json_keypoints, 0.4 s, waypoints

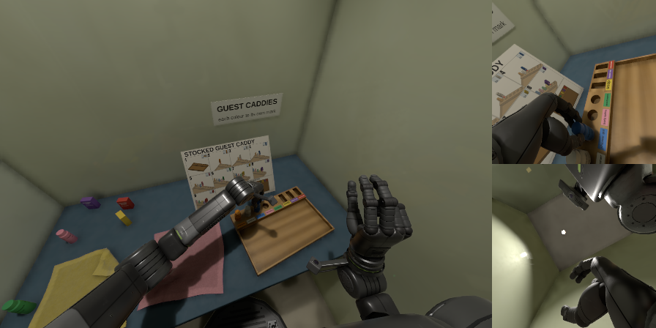R 242 -263 442, 83 -10 55, -52 23 82, 50, tips 15 14 124, 24 79 125, 6 80 125, -10 40 66, -22 39 59. L 469 -122 90, -1 -6 -100, -85 53 -3, 15, tips 15 -28 125, 25 -58 126, 7 -58 125, -10 -43 56, -22 -42 51. Base. Head -9 43. Camera 72 -14 688, 73 -11 -68, -15 -99 0
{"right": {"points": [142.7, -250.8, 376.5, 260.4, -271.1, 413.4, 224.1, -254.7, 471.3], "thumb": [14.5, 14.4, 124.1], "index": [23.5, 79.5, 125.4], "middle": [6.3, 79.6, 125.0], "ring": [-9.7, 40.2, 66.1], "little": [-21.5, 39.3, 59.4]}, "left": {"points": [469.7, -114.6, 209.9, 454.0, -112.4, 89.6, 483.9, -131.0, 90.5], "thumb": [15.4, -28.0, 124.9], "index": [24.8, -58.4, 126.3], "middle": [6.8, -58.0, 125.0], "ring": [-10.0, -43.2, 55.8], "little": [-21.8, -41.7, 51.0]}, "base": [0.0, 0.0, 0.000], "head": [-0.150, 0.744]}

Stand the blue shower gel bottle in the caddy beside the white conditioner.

{"right": {"points": [142.7, -250.6, 376.5, 260.4, -270.9, 413.4, 224.2, -254.5, 471.2], "thumb": [14.6, 14.1, 124.1], "index": [23.3, 79.3, 124.7], "ring": [-9.7, 40.2, 66.2], "little": [-21.4, 39.3, 59.5]}, "left": {"points": [469.8, -114.8, 198.7, 460.4, -116.3, 78.7, 477.5, -126.9, 79.1], "thumb": [18.5, -42.1, 121.5], "index": [22.2, -48.0, 122.6], "middle": [6.0, -54.7, 123.2], "ring": [-10.1, -42.9, 55.7], "little": [-21.4, -41.7, 51.0]}, "base": [-0.1, 0.1, 0.000]}
